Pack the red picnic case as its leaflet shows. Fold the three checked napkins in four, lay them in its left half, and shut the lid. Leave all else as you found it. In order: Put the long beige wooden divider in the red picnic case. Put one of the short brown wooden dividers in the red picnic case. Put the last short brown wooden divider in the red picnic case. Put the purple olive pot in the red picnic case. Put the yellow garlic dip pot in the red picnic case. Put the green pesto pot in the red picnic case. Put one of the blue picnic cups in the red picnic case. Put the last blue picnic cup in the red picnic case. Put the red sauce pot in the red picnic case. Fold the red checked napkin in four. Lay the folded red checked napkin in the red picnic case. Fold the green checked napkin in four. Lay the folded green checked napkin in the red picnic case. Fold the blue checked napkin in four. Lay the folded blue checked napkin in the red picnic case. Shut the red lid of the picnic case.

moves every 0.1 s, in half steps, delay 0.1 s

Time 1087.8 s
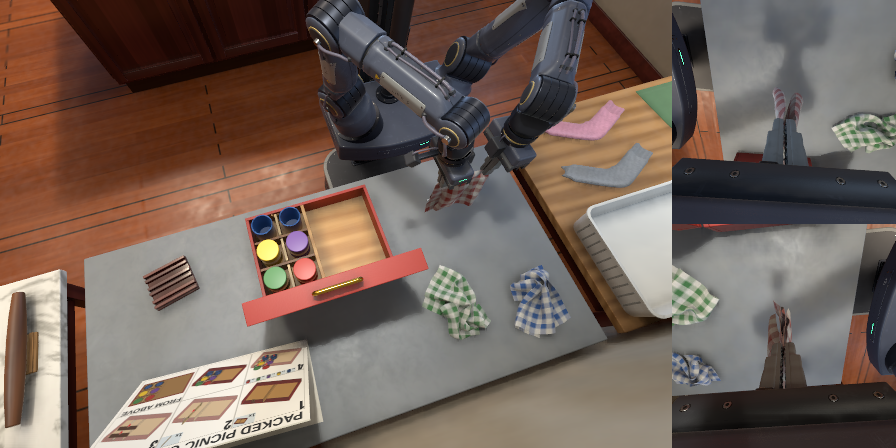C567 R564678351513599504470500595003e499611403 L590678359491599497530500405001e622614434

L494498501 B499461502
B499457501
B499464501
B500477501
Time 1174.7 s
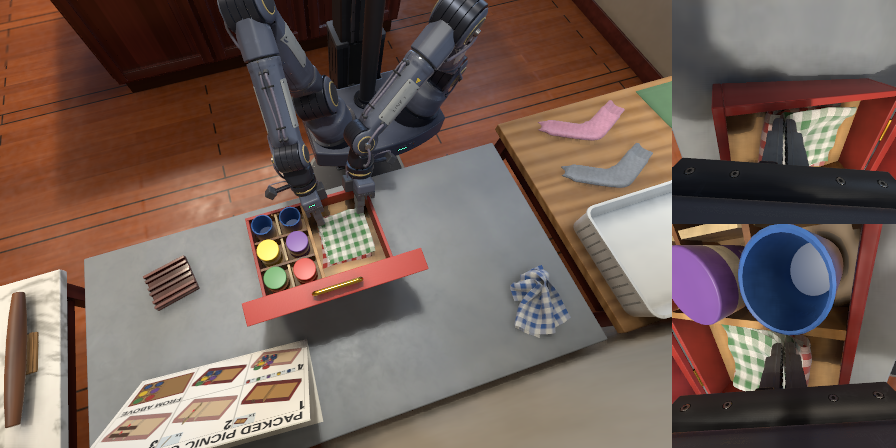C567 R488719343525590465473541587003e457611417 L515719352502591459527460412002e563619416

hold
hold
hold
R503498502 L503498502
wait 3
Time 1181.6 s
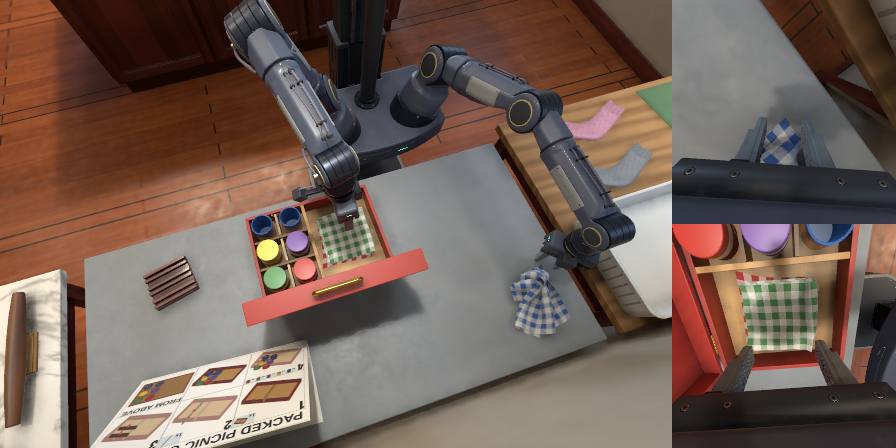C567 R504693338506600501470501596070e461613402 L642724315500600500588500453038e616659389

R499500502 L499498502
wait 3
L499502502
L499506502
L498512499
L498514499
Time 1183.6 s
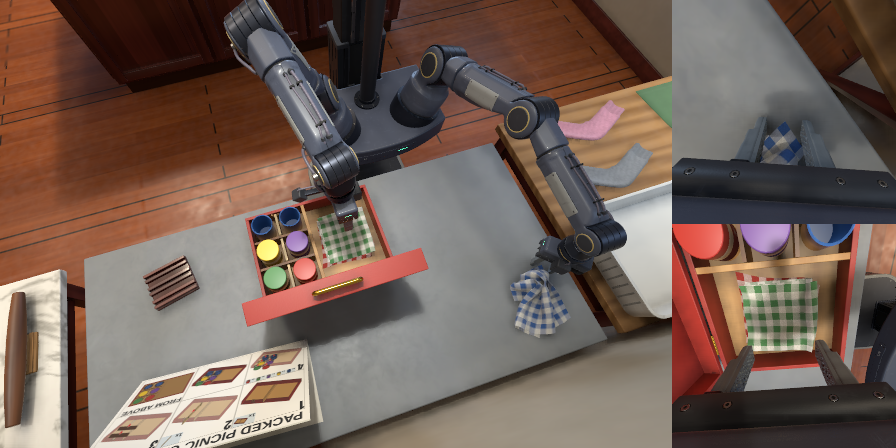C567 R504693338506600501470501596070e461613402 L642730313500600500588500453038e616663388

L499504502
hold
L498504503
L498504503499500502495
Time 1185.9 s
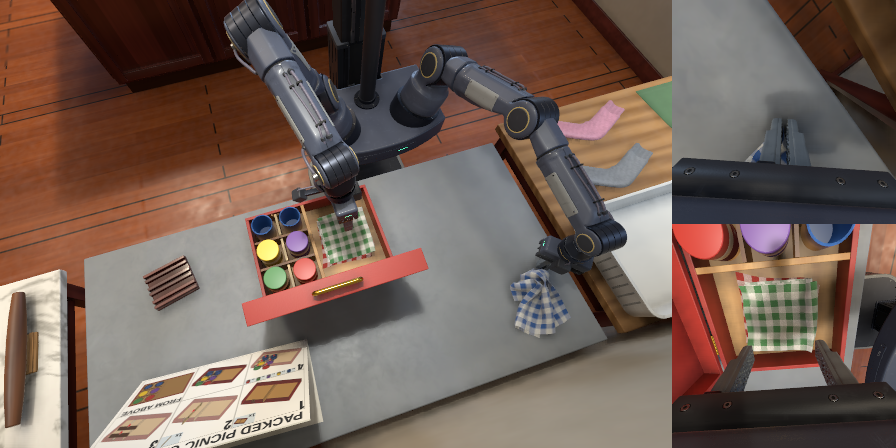C567 R504693338507600501470501596070e461613402 L642730314500600500589500453001e616663387

hold
hold
hold
hold
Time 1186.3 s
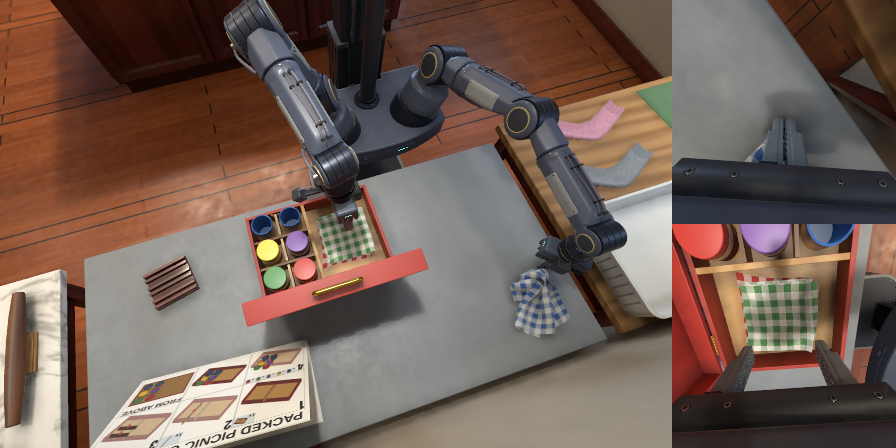C567 R504693338507600501470501596070e461613402 L642730314500600500589500453001e616663387

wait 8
L499500504
L499496504
L497490508
L494484511500498500500
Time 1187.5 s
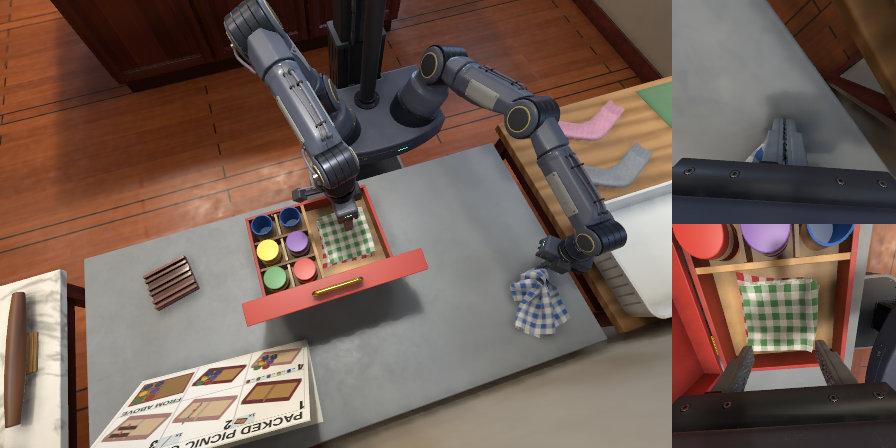C567 R504693338506600501470501596070e461613402 L641730314500600500589500453001e617662388

L489482517498494499500
L483484525497490500500
R505498504500502500500 L476486534496484499500
R513498506500506500520 L471490541496482499500
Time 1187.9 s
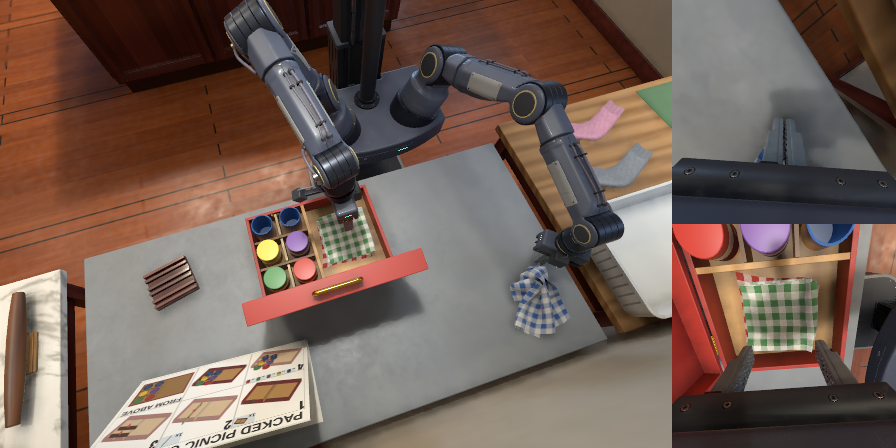C567 R504693338506600501471501596070e461613402 L638727319500600498592499460001e617651393

R525498507502512501500 L469492546497480500500
R537496511500518503500 L467496548496478502500
R549496513500524503500 L469496546494478501500
R559494516500530503500 L466494547496478499500
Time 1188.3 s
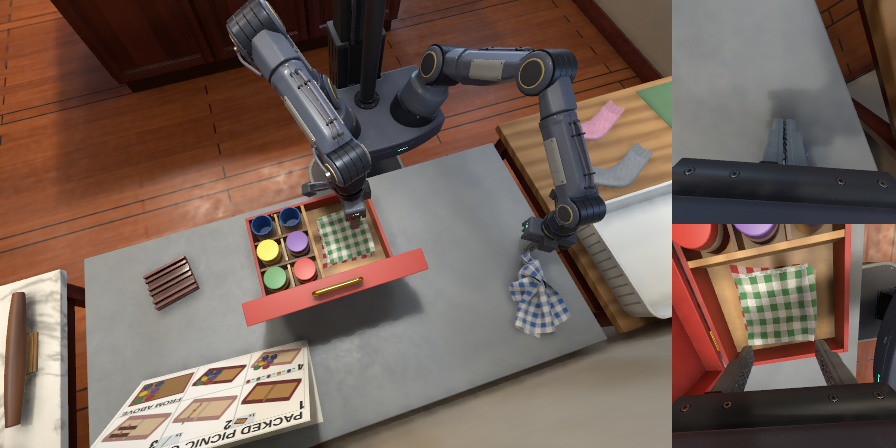C567 R512692340505600501484500599083e464613400 L631726328501600495597498475001e615637403

R562494515499532504500 L467496548497478500500
R563496517499532504500 L466496550496478502500
R565494518500532503500 L467496548496478502500
R563494517500530503500 L467494545496480499500
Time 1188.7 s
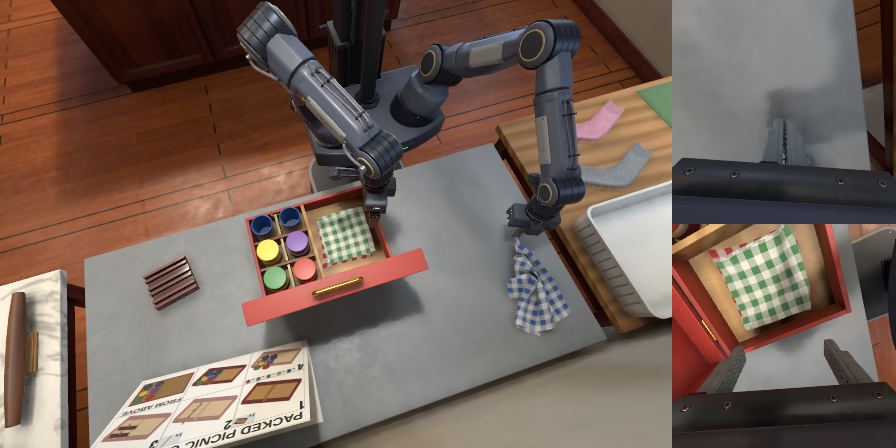C567 R526691343502600500507499600090e469613396 L624725338501600492600498491001e612628411

R563494514500532503500 L466496547496480499500
R560494511502532501500 L466496547494480501500
R556494506501532498500 L466496547493480502500
R554494499501534498500 L467496545493482502500
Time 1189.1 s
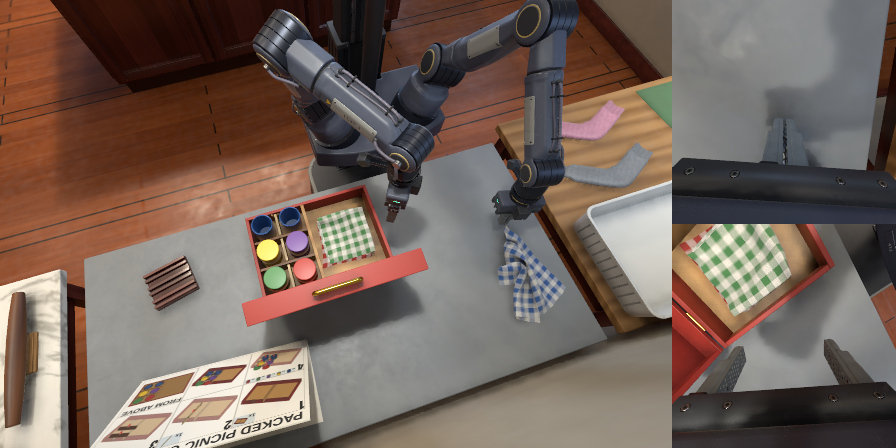C567 R539690345501600501531499595090e477614391 L616725348503599488600498507001e608621419

R550494491502534497500 L465496544492482501500
R551496484504534495500 L465496544492482501500
R549494480504534495500 L465494544492482501500
R546494480502534494500 L465496544492482501500
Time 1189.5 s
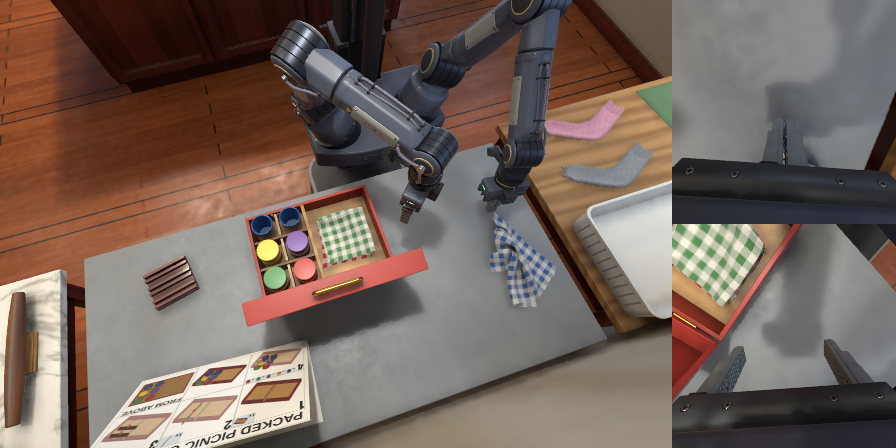C567 R550689342504600503554496584090e486617386 L609724357504598482598499520001e605615428

R546494480502534494500 L465496544490484503500
R546494480502534494500 L464496546490484503500
R542496482504530495500 L465496544492482501500
R534496486502524497500 L465496544490482500500
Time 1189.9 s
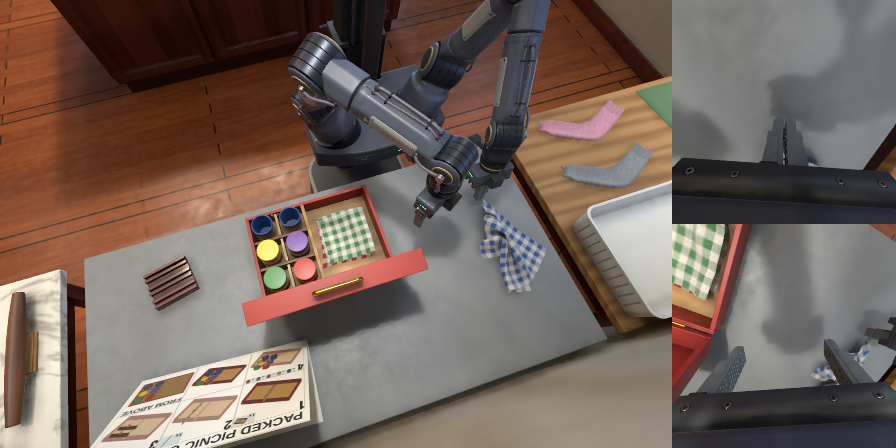C567 R560688337508600504573492568090e493620383 L602723366506597476595502532001e601611436

R523496490500518497500 L465496544490482500500
R514496496500512497500 L467496542490484503500
R507498498 L470496538492486501500
L474496533494486501500
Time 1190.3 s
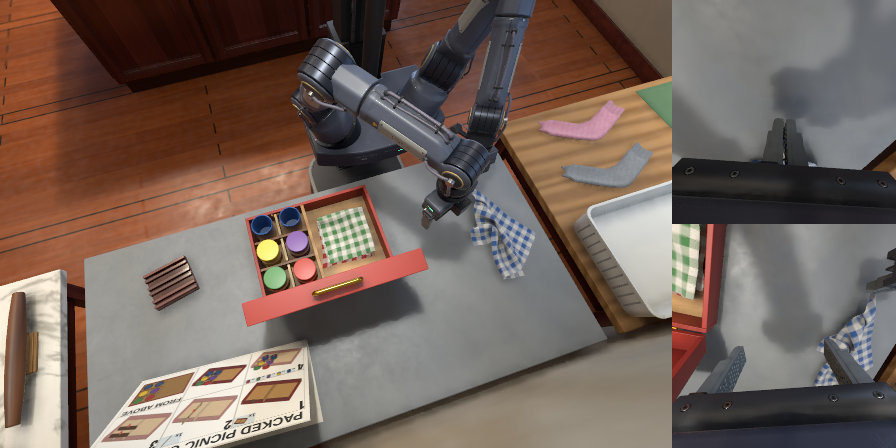C567 R564688336510599504579490560090e496621382 L595723375509595469590506543001e597608444

L480496525496490502500
L489498517497494500500
L495500509
hold
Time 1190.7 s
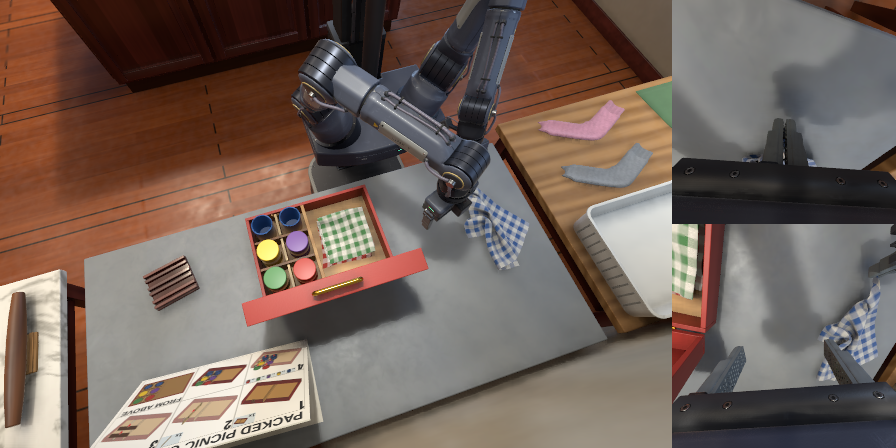C567 R564688335510599504579490560090e496621382 L592722379510594468588507548001e596607447

hold
hold
R495498503500502500500 L493498502
R489498504 L486500504504502501500
R482498504500504500500 L478502505509506502500
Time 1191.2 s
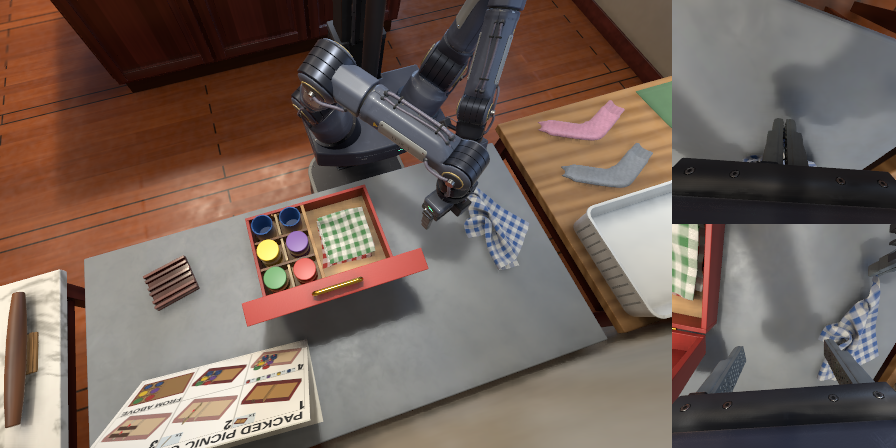C567 R563688336510599503580490560090e496620382 L591723379510595469588507547001e596607447

R476498504500504500500 L472504506513508503500
R469498506500506500500 L464508510516510502500
R465498508500508500500 L457508512519510502500
R468498508500508500500 L454508513520512503500
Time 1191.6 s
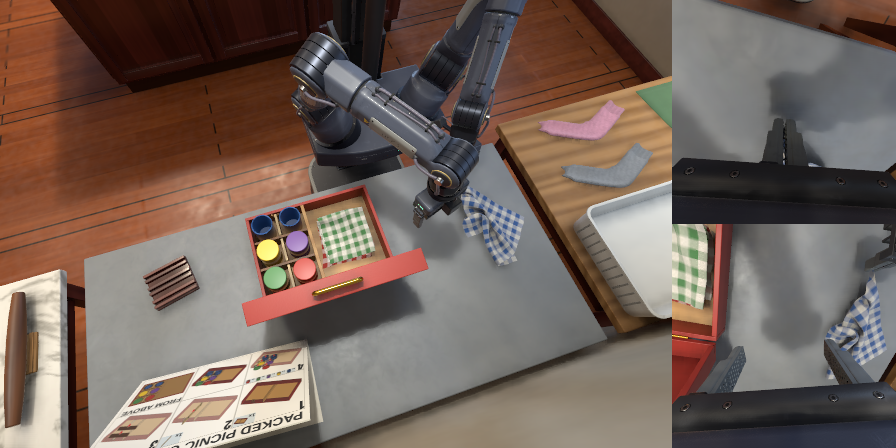C567 R557687337510599503582490556090e491618384 L584724381506598479591503542001e594608443

R473498505500506500500 L459508511519512505500
R482498504500504500500 L464510510518510506500
R486500504 L468510508516510505500
L475510509515510504500
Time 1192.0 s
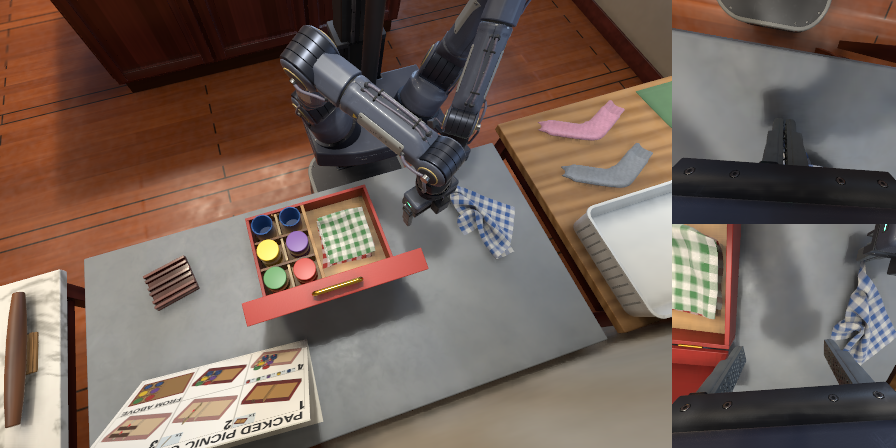C567 R553688337510599503584490553090e488617386 L576726382502600493594501534001e593609436

L481508508512508501500
L486506504509506502500
L490502503
hold
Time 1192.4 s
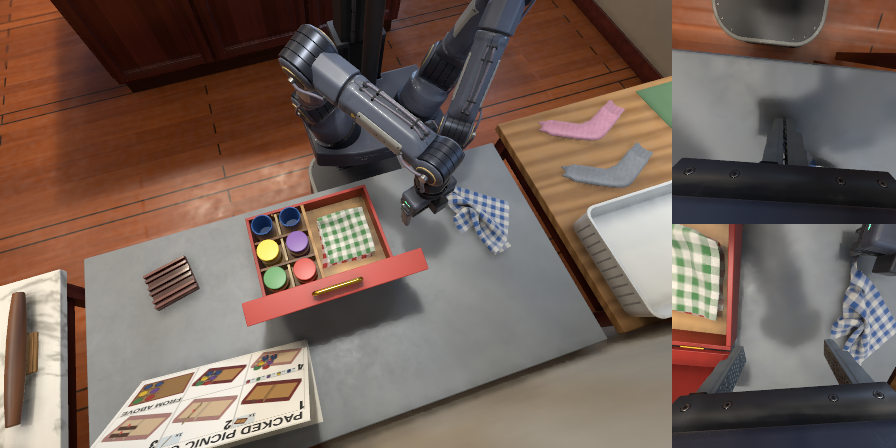C567 R552688337510599503584490553090e488617386 L573728383500600499595500530001e592610432

L498500503
hold
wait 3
L502498501500500500526
hold
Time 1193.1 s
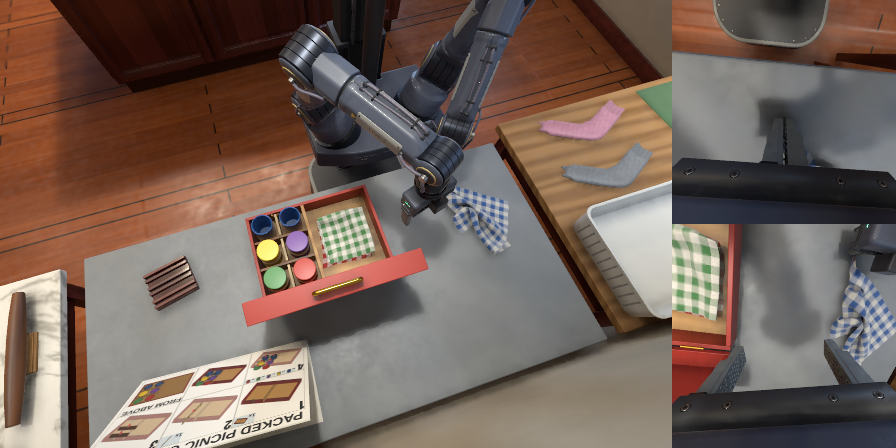C567 R552688337510599503584490554090e488617386 L572728383500600499595500530001e592610432

hold
L499500502
hold
hold
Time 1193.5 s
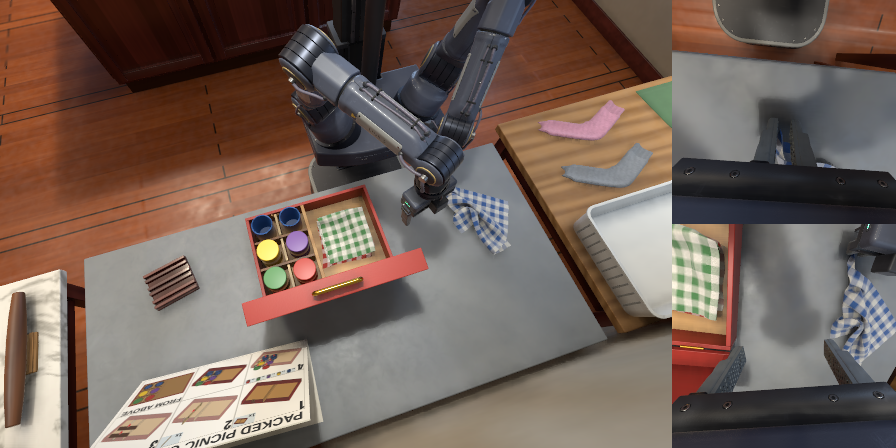C567 R552688337510599503584490554090e488617386 L573728383500600499595500530027e592611432

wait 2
L499498502
L499494502
L499490504
L501486506
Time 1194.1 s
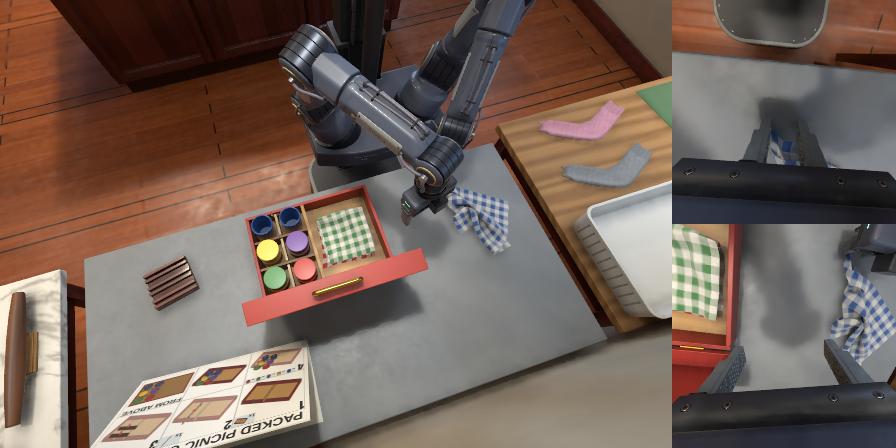C567 R552688337510599503584490554090e488617386 L572727383500600499595500530027e592610433

L499482507502502501500
L501474506502504501500
L506470505501506498540
R500498503500502500500 L514468501501512498540
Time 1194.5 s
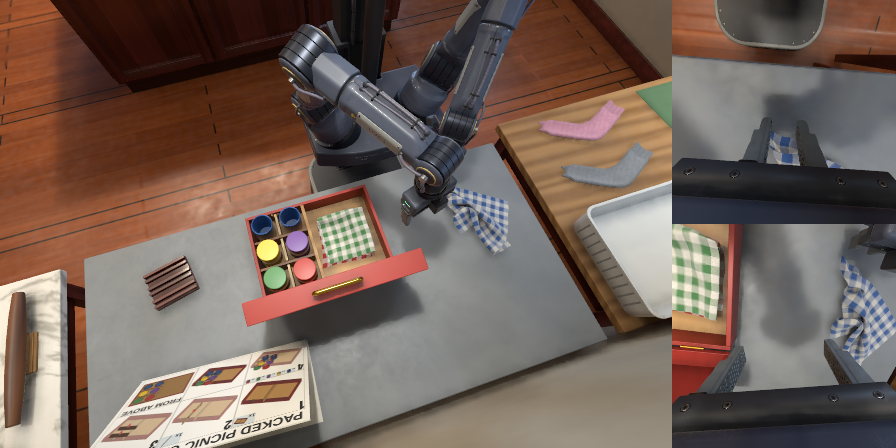C567 R552688337510599503584490554090e488617386 L573722384500600500596500528027e594609437

R501500506500502500480 L524468496500520500540
R500504513500502500500 L535468492500528500535
R500508523500504503500 L541468489500532500500
R500512536500508503500 L544468489500536500500
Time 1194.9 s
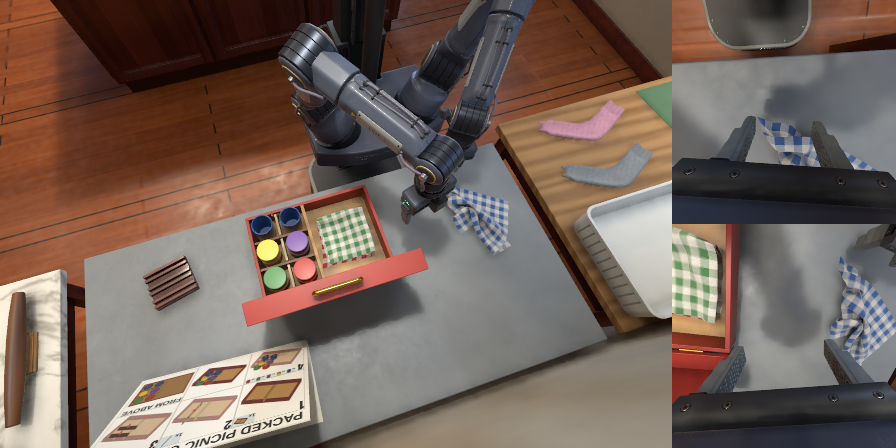C567 R553689340509600503585490552080e487616387 L580715382500600500600500509067e599609442

R501516544500508503500 L547470489500536500500
R500518548500510503500 L547468489500536500500
R500518551500510503500 L546468487500536500500
R501520554500510503500 L545470485500538500500
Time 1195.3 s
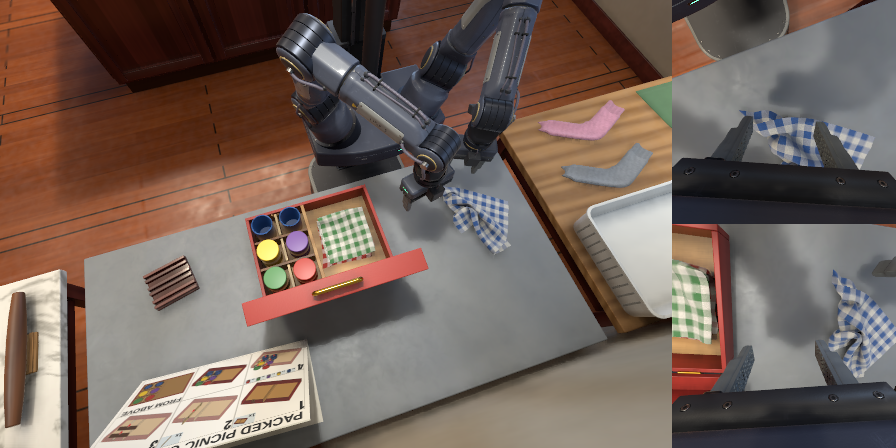C567 R553693349507600502589492545070e486614391 L590709380499600500598501482069e603609446

R502518552500510503500 L544474483500538497500
R503518548499510504500 L540480481500536497500
R505518545499510504500 L537486476500536500500
R511518541500510503500 L533494470500536500500
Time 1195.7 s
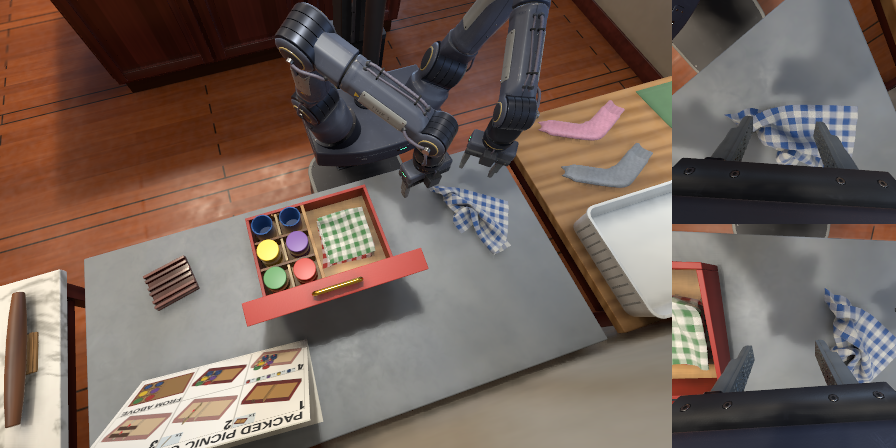C567 R554697360505600501592495539070e486612395 L599704375500600500590501455069e605610445

R516516535502510501500 L532498469500536500500
R520514533500508503500 L532500466498536499500
R521514532499508502500 L530502465498536499500
R521514532499508502500 L530504465500536500500
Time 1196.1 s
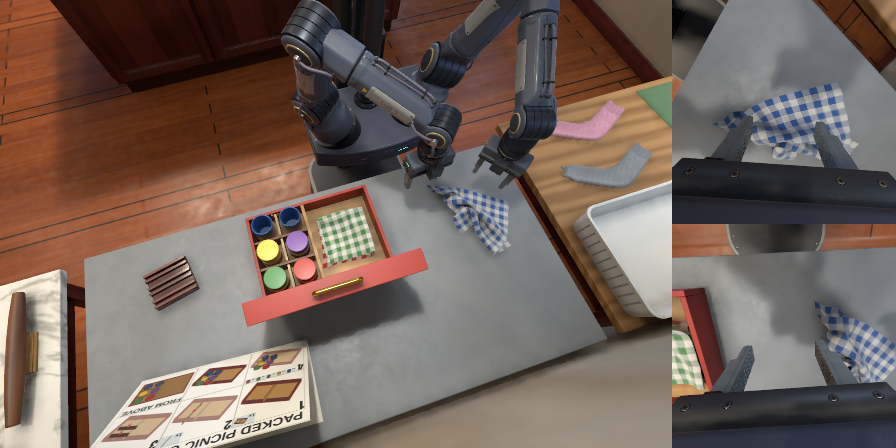C567 R558700367503600501595497532070e490612396 L606705368500600500574500433069e607612438

R521514532499508502500 L530504465500538500500
R522514530500506503500 L530502465498536499500
R521514529500506503500 L527500465498536499500
R521514529500508500500 L530502465500536500500
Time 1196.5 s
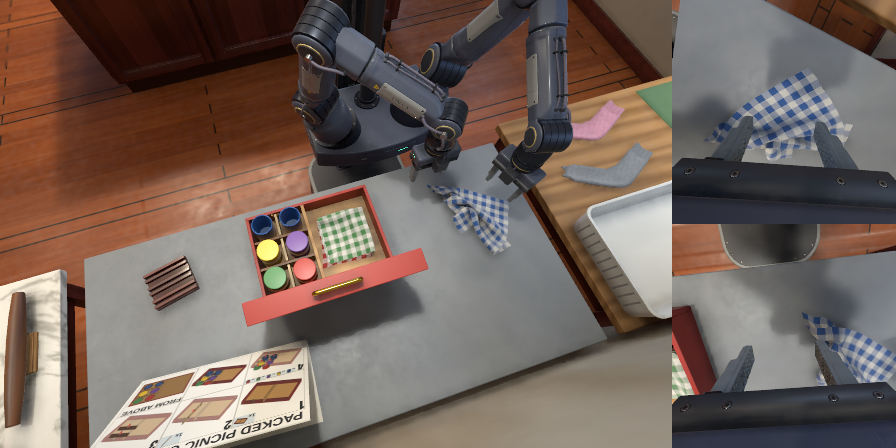C567 R563704373501600501596499527070e495612397 L613705360500600500553500415069e609615431

R521514529500508500500 L530504465500536500500
R517512526499506502500 L525502469498532499500
R515510522499506502500 L521500476498526499500
R511506519 L515500484500518500500
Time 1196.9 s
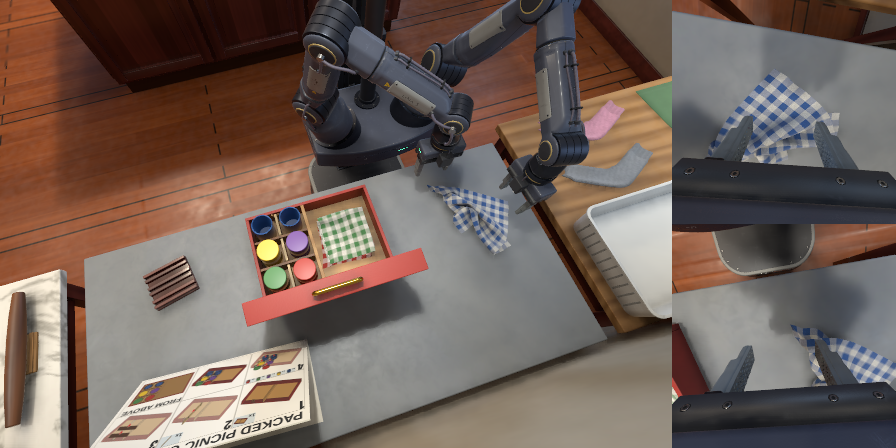C567 R567707378500600500598500522070e499613398 L619706353500600501531501405069e611619425

R506504512500502500500 L509500489500512500500
hold
hold
R499498502
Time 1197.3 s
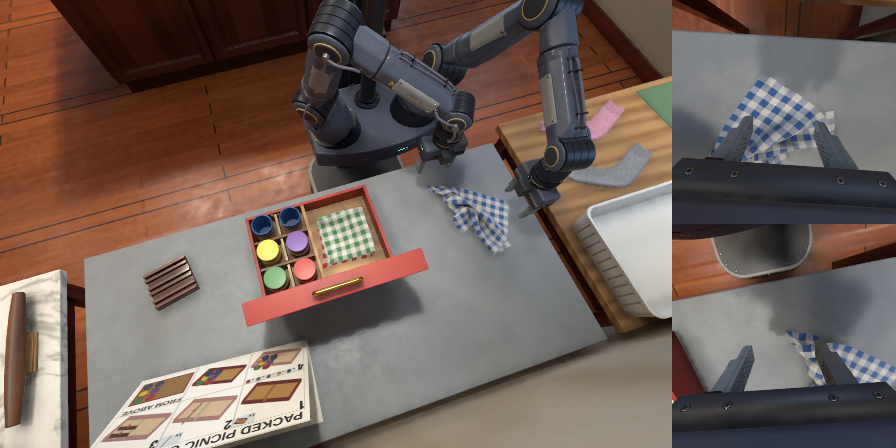C567 R568707380500600500598500521070e500613398 L620706352500600501526501404069e612620424

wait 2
R499500502500496500500 L499502504
R500504500500492500470 L502506507500496500474
R500508500500484500500 L506512512500490500500
R500512500500478500500 L508520519498486499500
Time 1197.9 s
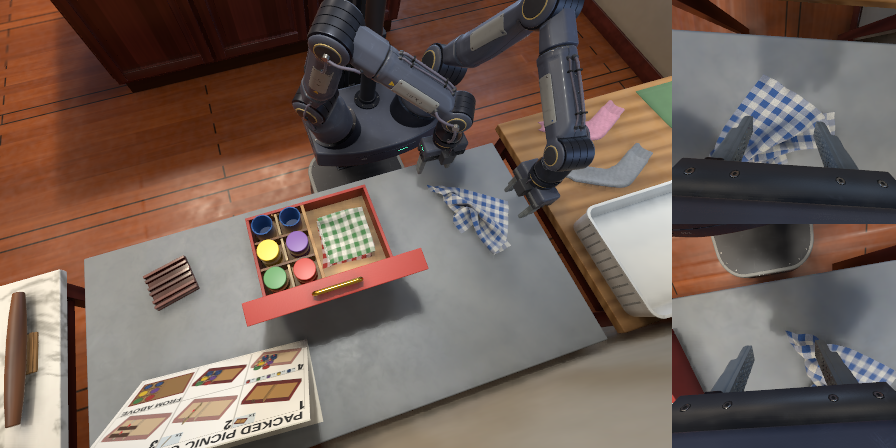C567 R568708380500600500597500525070e501613397 L621708352500600501528501404069e612620424

R498516499500472500500 L511526524498484499500
R501518498500468500500 L513530528500480500500
R501520498500466500500 L513534528500480500500
R501520498500464500500 L512534527500482500500
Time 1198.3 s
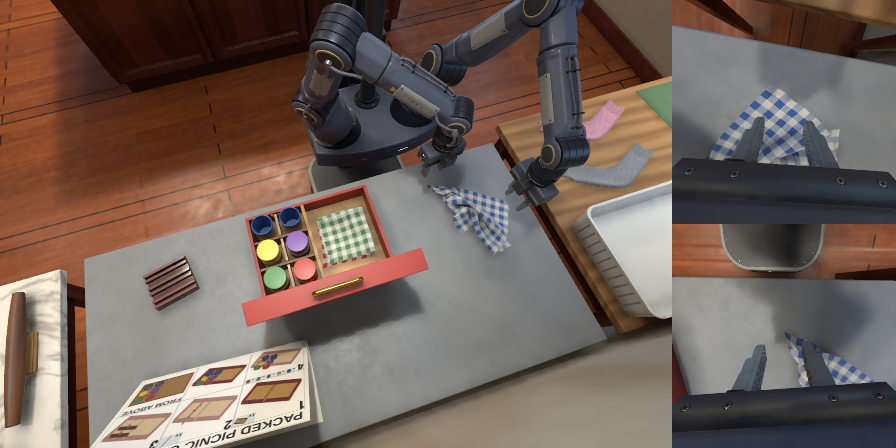C567 R569712379500600500589500545040e502615394 L624714357500600500541500409043e613619426

R501520498500464500500 L510530523498486499500
R501522498500466500500 L506528518498490499500
R501524498500470500500 L503526512500494500500
R501526498500472500500 L501522508
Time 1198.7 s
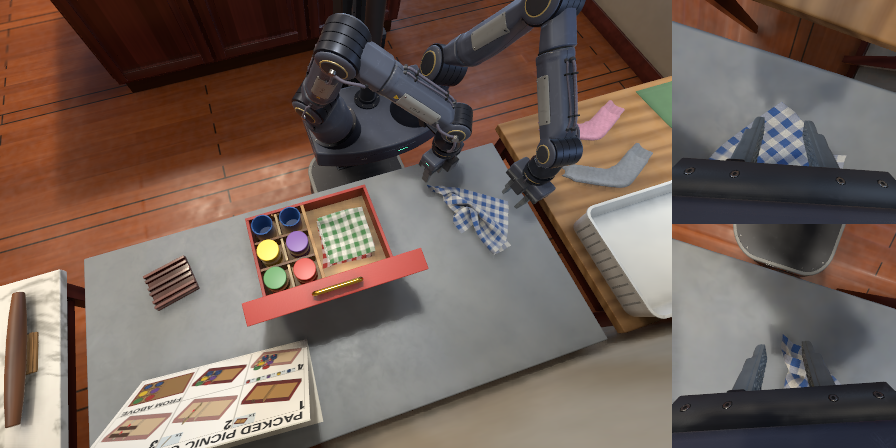C567 R569717379499600500574500567040e504617391 L626721362500600500549499413043e614619426

R501524498500474500500 L501514506
R501520498501480498500 L499508504
R500516500500488497500
R500510500498492499500
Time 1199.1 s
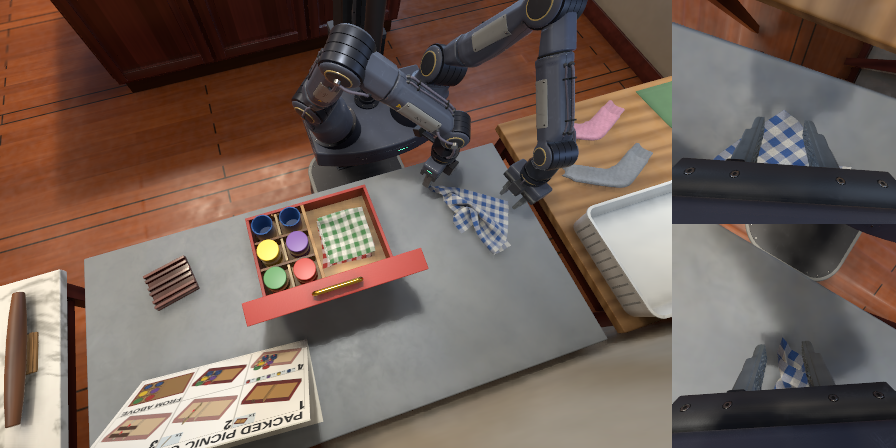C567 R570722378500600501562499579040e506619388 L626724362500600500550500413043e615620426

hold
hold
R499500502500500500500
hold
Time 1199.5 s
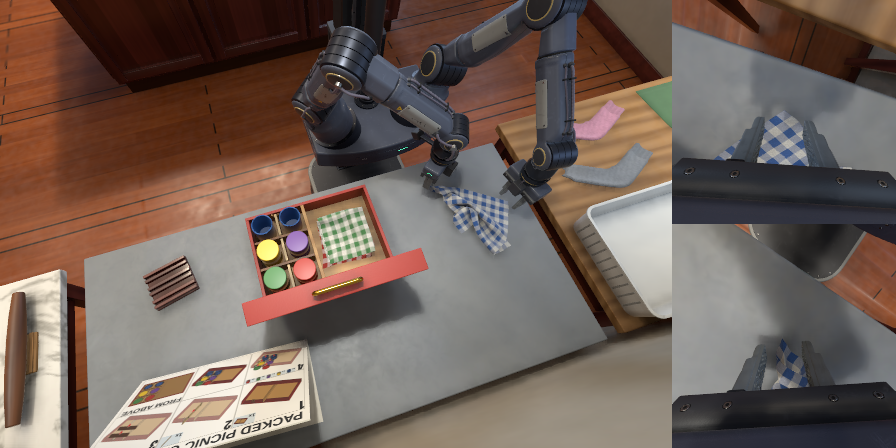C567 R570723378500600500560500580040e506619388 L626724362500600500550500413043e615620426

hold
R497500500 L499500502500498500500
R498502499500500500497 L499502502500498500512
R498508499 L499506502500498500500
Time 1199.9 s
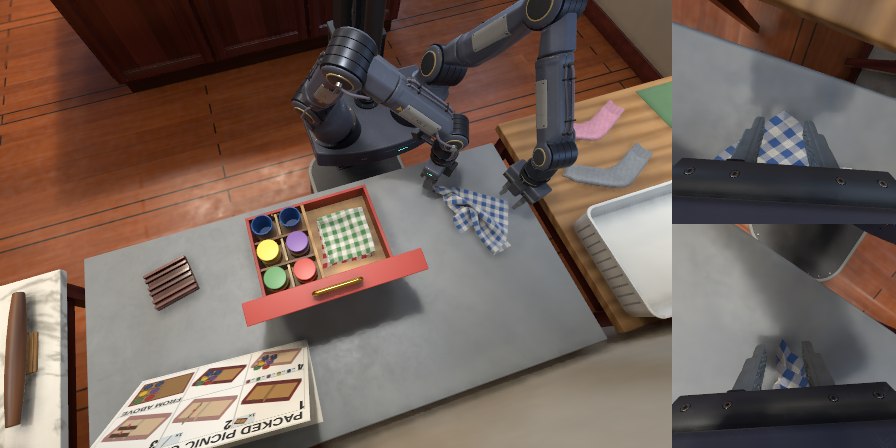C567 R570723378500600500560500580040e506619388 L626724362500600500550500414043e615620426

R500512500 L499510502500498500500
R500516500 L499512502500496500500
R500518497 L499514502
R500516497 L499512502500496500500
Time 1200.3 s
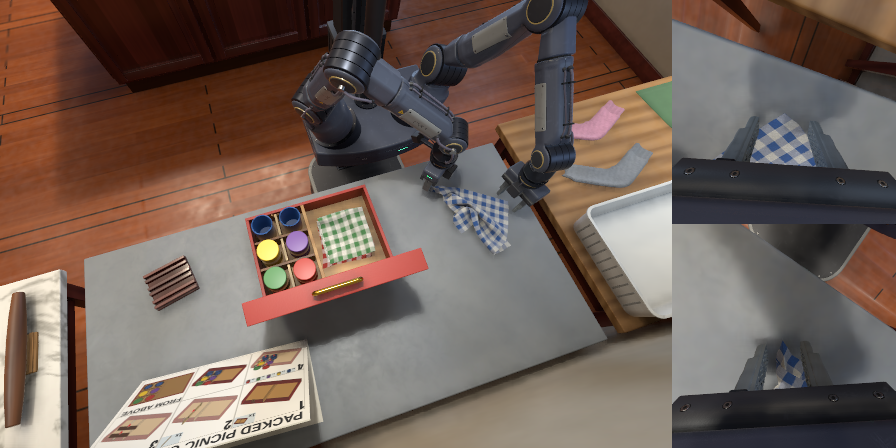C567 R570727377500600500560500580037e508621386 L626727362500600500552500415055e615621424

R500512497 L499510502
R500510500 L499506502
R500506500 L499504502
hold
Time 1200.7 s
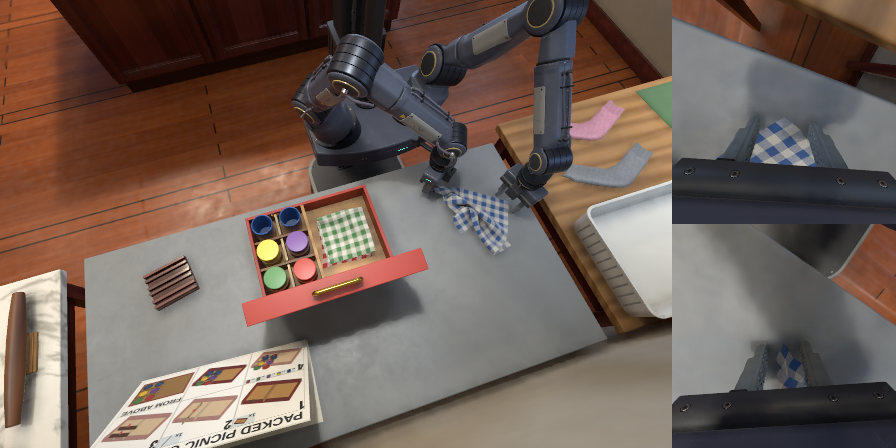C567 R571729377500600500560500580037e510622386 L626729363500600500553500415055e615622423

hold
L497498500
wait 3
R497500500
L499500502
R499502502 L499502502
R499504502 L499504502
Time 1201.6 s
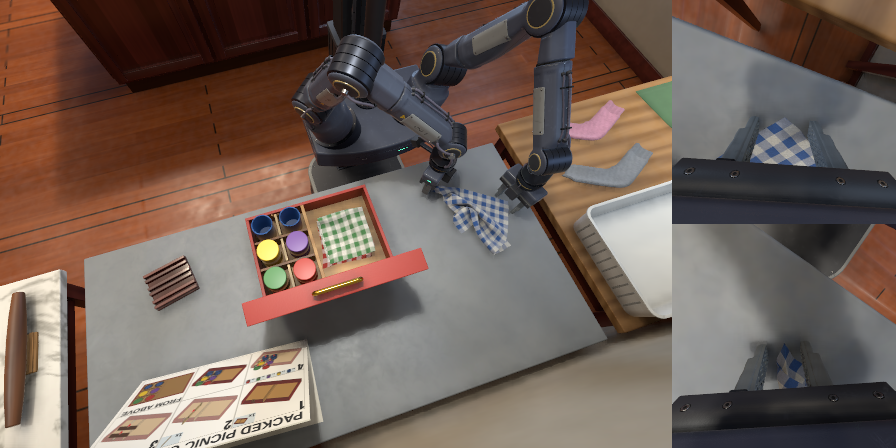C567 R571730377500600500560500580037e510622386 L626730362500600500553500415055e615622423

R499504502500500500497 L499502502500498500495
L499502502
R498502503
hold
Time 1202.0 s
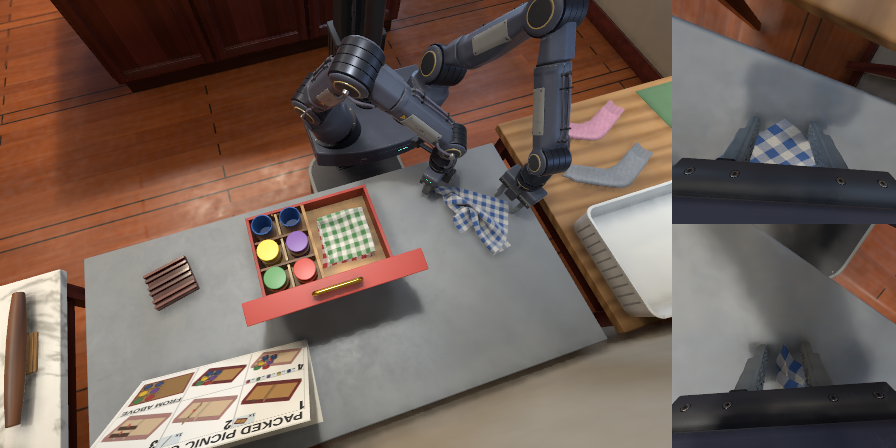C567 R571730377500600500560500580034e510622386 L626730363500600500554500416050e615622423

R497502500
L499500502
R497502500500500500496 L499500502500500500494
L499502502
hold
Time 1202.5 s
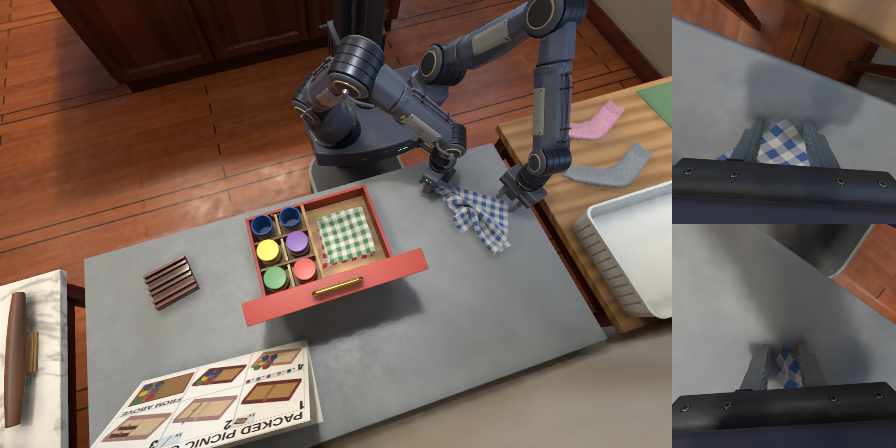C567 R570730377500600500560500580030e510622386 L626730363500600500554500416044e615622423

hold
R496502502500500500497 L499502502500500500495
hold
hold
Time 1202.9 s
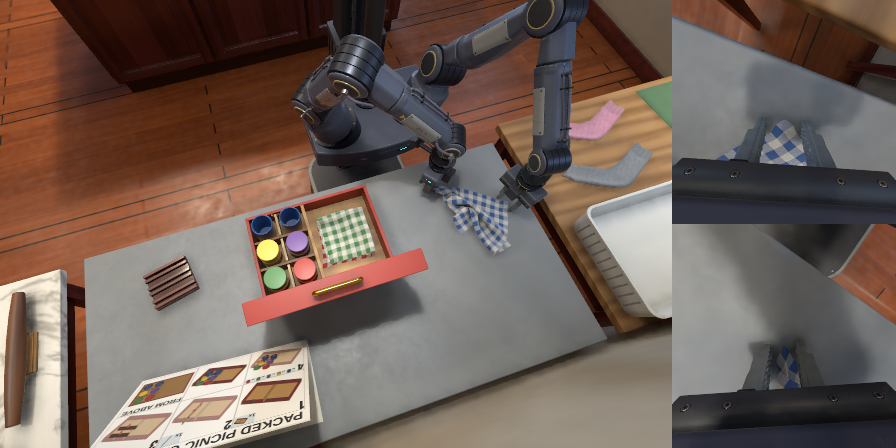C567 R570730377500600500560500580026e510622386 L626730362500600500554500416039e615622423

hold
R499502502500502500497 L499502502500500500495
hold
R499502502500500500500
hold
R499502502500500500497 L499500502500500500495
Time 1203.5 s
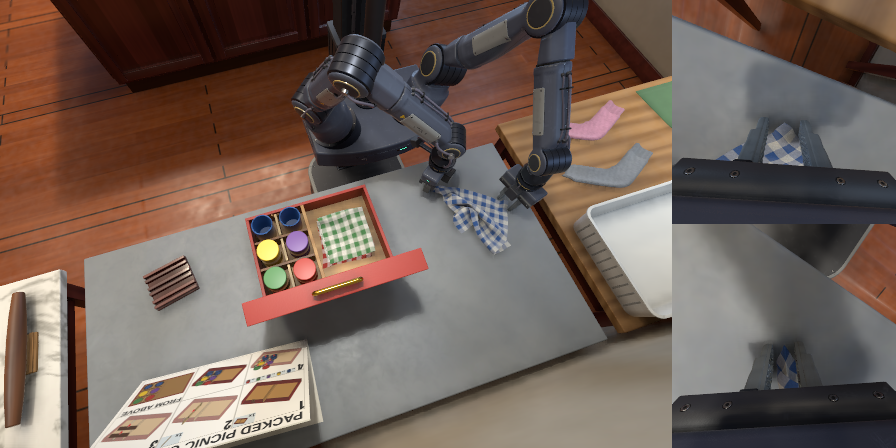C567 R570730377500600500560500580023e510622386 L626730362500600500554500416034e615622423

hold
L500502503
R499500502
R499500502500500500497 L500502503500500500495
R498502503
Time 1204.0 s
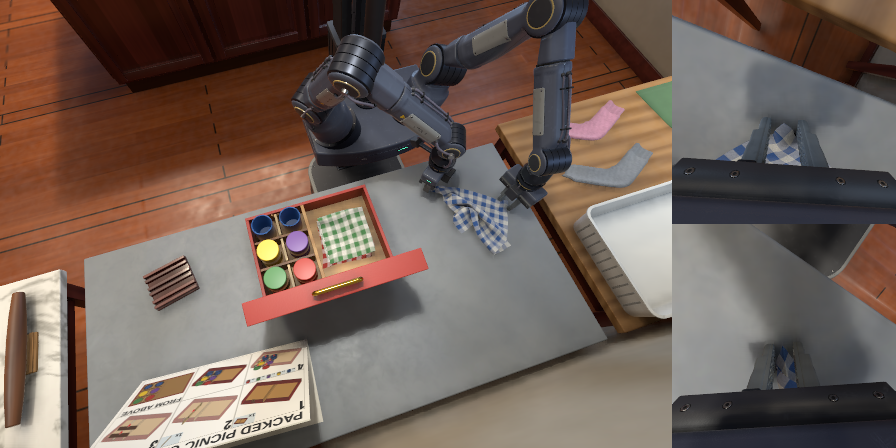C567 R570730377500600500560500580017e510622386 L626730363500600500554500416024e615622423

hold
hold
hold
hold
L499500502
hold
hold
L499502502
hold
hold
hold
hold
hold
hold
L499500502
hold
hold
L499502502
hold
hold
hold
hold
hold
hold
L499500502
hold
hold
L499502502
hold
hold
hold
hold
hold
hold
L499500502
hold
hold
L499502502
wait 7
L499500502
hold
hold
R498502503500500500495 L499502502500500500495
hold
hold
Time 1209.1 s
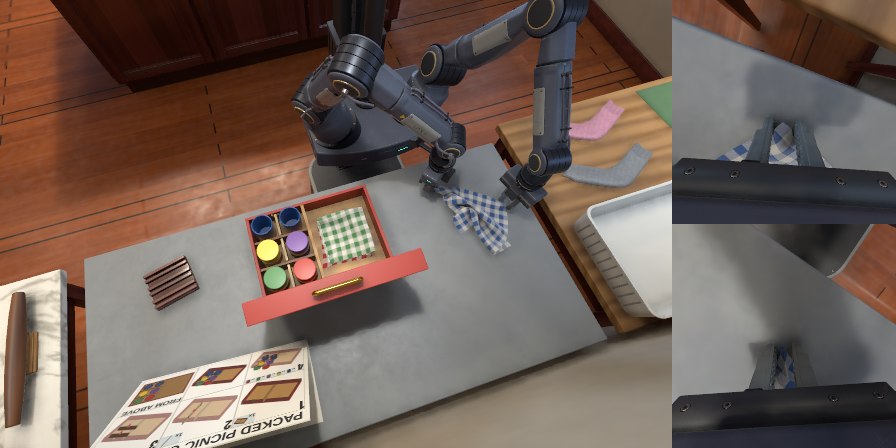C567 R570730377500600500560500580015e510622386 L626730362500600500554500416024e615622423

hold
hold
hold
R499504502500500500497 L500500503500500500495
hold
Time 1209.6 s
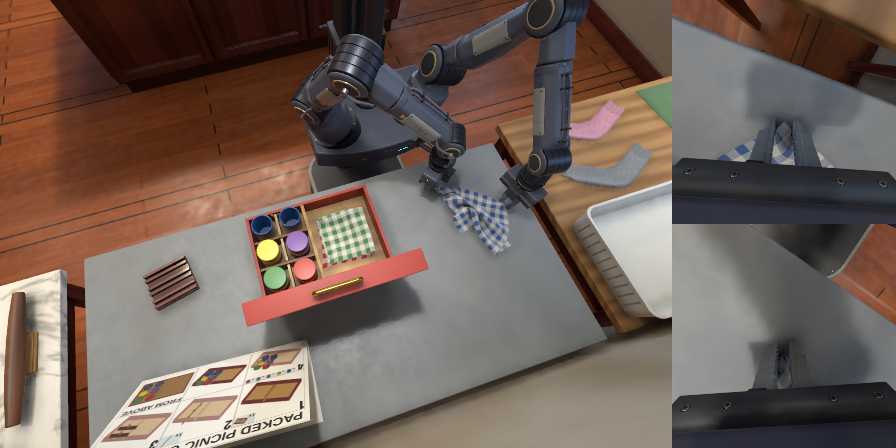C567 R570730377500600500560500580008e510622386 L626730363500600500554500416014e615622423

R497502500 L500502503
hold
R497502500500500500497 L500502503500500500495
hold
R499502502500500500506
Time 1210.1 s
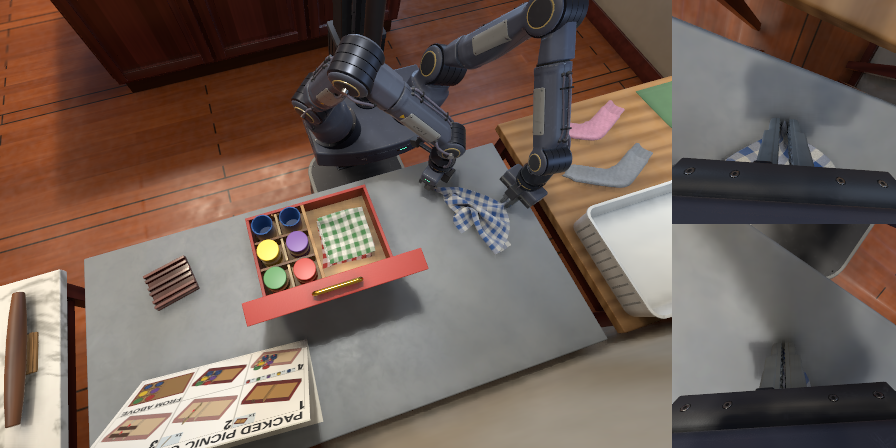C567 R570730377500600500560500580002e510622386 L626730363500600500554500416009e615622423

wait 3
L499500502
hold
R499500502500500500497 L499502502500500500497
hold
hold
